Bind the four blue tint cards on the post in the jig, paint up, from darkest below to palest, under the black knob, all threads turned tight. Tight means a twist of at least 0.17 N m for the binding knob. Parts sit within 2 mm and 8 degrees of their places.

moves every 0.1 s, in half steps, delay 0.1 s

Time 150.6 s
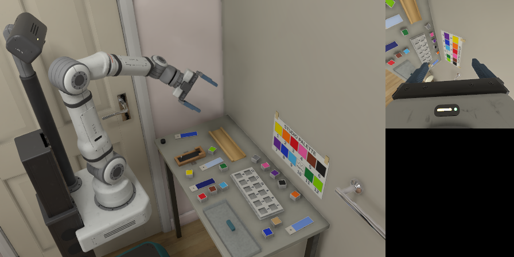C539 R499714556577563492563426524110e398642495

R466536498558558533500
R466530506554556531500
R468520514550554531500
R470514520546550530500
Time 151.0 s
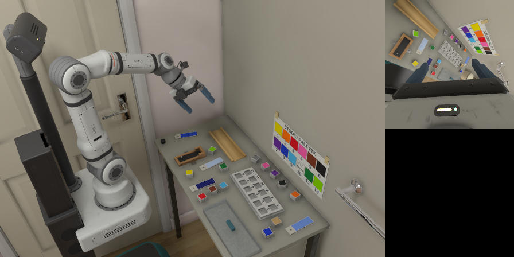C539 R492722555555583494577446464110e398642496

R472508524542546528500
R476504524538540524500
R482500524532536522500
R486496522526530518500
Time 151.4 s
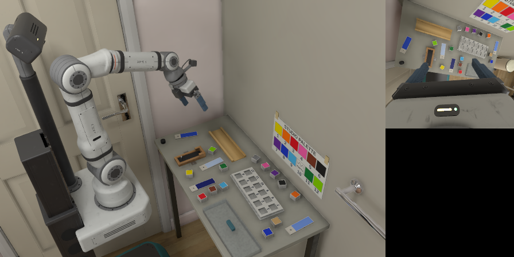C539 R486724560537593506565479427110e398642497

R490496518522522514500
R492498512516514510500
R496498506508508506500
hold
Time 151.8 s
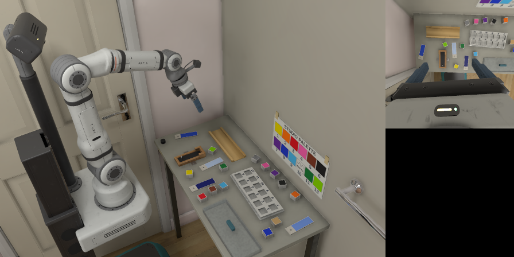C539 R484723564529594516552498415110e398642497

hold
R500500500500500500500
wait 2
B493500500
B481500500
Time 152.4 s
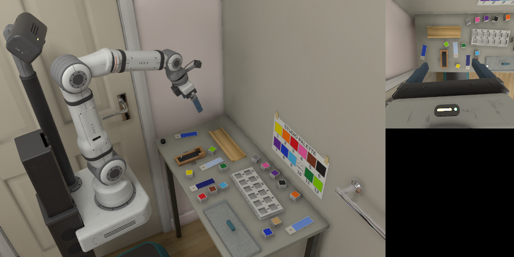C539 R483723564528595516551500414110e398642497

B470500500
B464500500
B463500500
R500500500 B470500500
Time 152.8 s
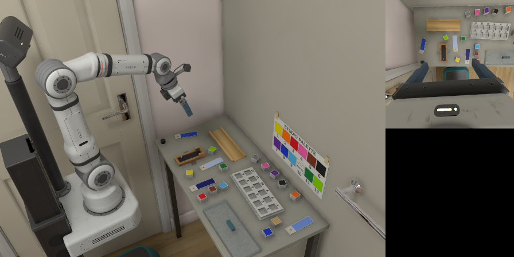C539 R472723557528595516551500414110e388642491

B482500500
hold
hold
hold
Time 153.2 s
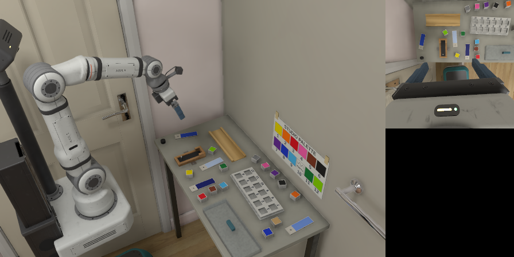C539 R466723554528595516551500414110e381642487

hold
hold
hold
R500502500
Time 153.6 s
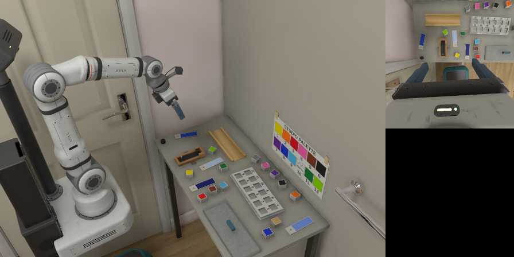C539 R466723554528595516551500414110e381642487

R500512500e500512500
R500526500e500528500
R500540500e500540500
R500548500e500542500
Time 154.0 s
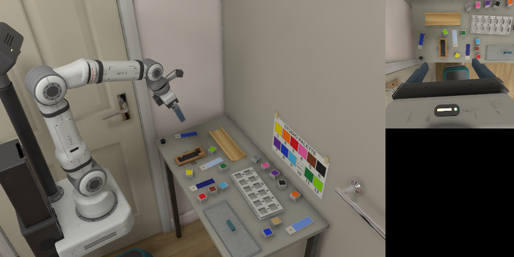C539 R466727554528595516551500414110e381645487

R500552500e502542502
R500546500e500542500
R500544500e500542500
R500542500e500542500
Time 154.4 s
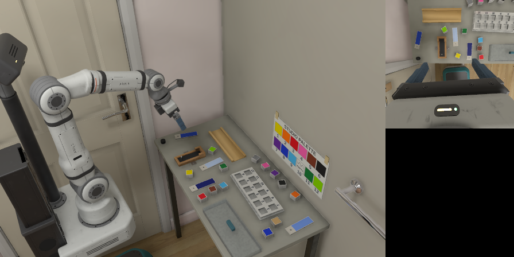C539 R466738554528595516551500414110e382654487

R500540500e500542500
R500538500e500542500
R500540500e500542500
R500542500e500542500
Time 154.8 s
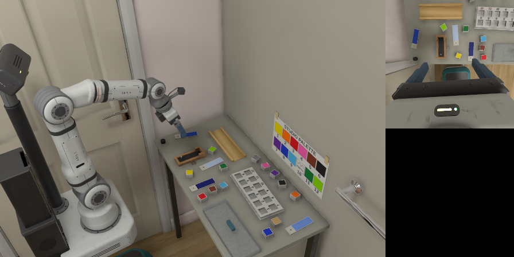C539 R466747554528595516551500414110e382663487

R500540500e500542500
R500540500e500542500
R500536500e498542498
R500526500e496540498
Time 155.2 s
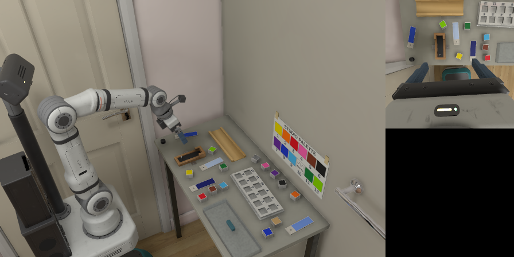C539 R466756554528595516551500414110e382672487

R500512500e496524498
hold
hold
hold
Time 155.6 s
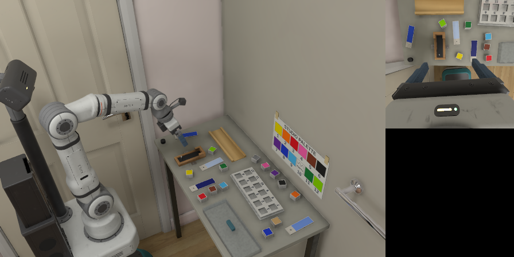C539 R466758554528595516551500414110e381678487

hold
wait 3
R504508494500500500460
R512520488500502500460
R522538478500502500460
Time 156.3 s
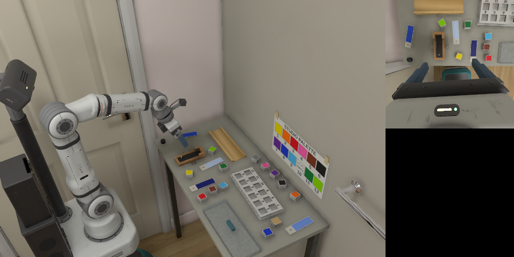C539 R467759553528595516550500414108e381677487

R530552472500502502460
R538562464500504502464
R544568460498504502500
R544572458498504500500
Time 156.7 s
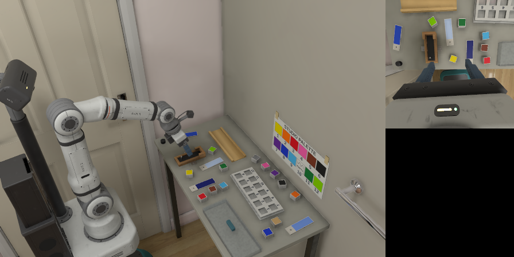C539 R474771547527595516548501413072e385677491

R542572458498506500500
R542570460
R542570460500504502500
R540566462500504502500
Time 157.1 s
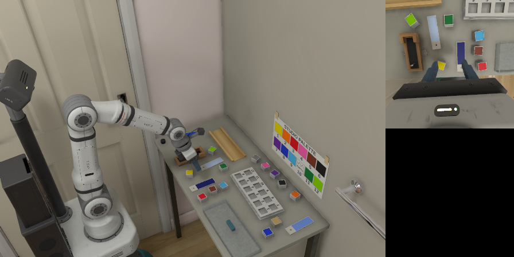C539 R483786538527595514546500411059e396678496

R534558466498504500500
R524542476498504500500
R516526484
R508510492
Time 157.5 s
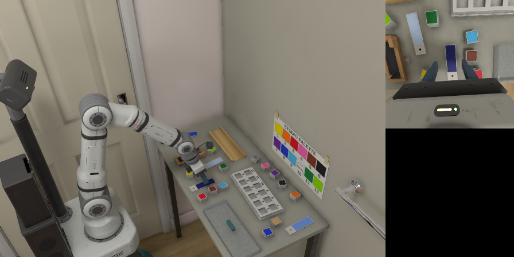C539 R490797532526596513543500410059e408680499

hold
R500500500
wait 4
R500506500500500500485
R500512502
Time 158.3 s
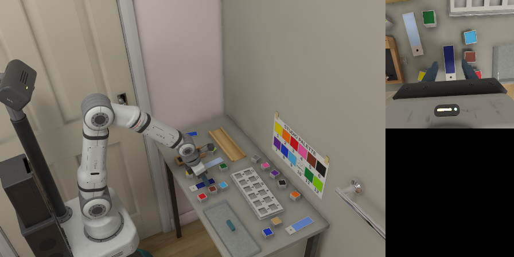C539 R490798531526596513543500410059e409680500

R498520502
R498526502
R500528500500500500490
R500524500
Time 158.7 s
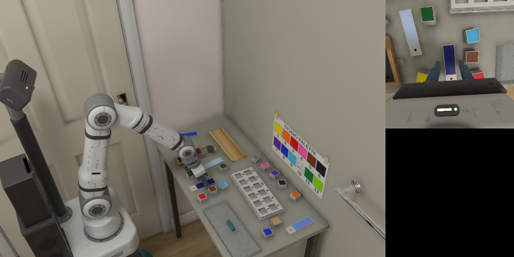C539 R490802532526596513543500410044e412681501

R500514500
R498508500
R500504500
hold
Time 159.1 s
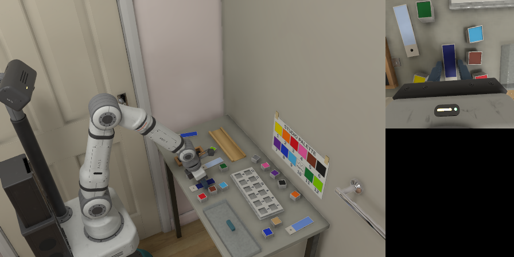C539 R490806532526596513543500410040e415682502

hold
hold
R500500500500500500491
hold
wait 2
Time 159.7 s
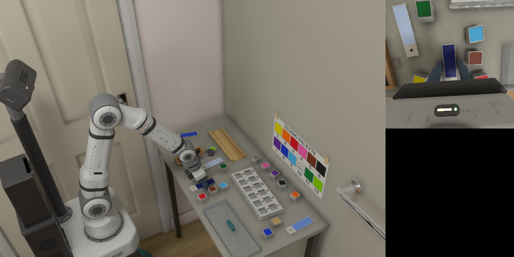C539 R490806532526596513543500410038e415682502

hold
hold
hold
hold
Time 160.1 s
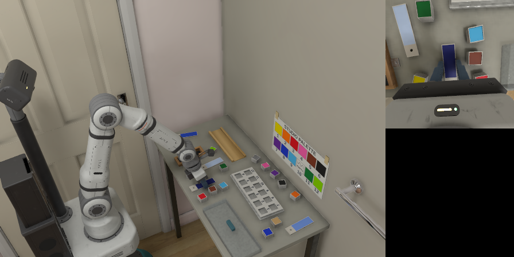C539 R490806532526596513543500410032e415682502

R500492500
R500482500
R498468500
R498458502
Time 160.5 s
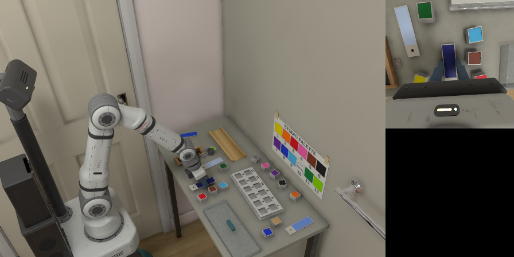C539 R490804532526596513543500410032e414682501

R496452516
R492456532
R485468554
R481482574
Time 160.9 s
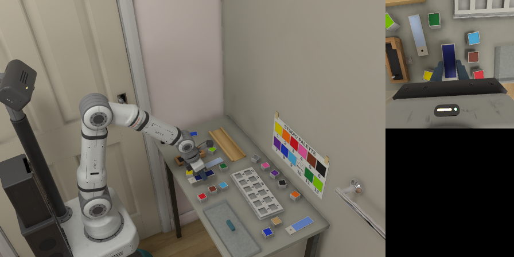C539 R489795535526596512543500410032e407680500

R479490588
R477494594
R475496596
R475496596
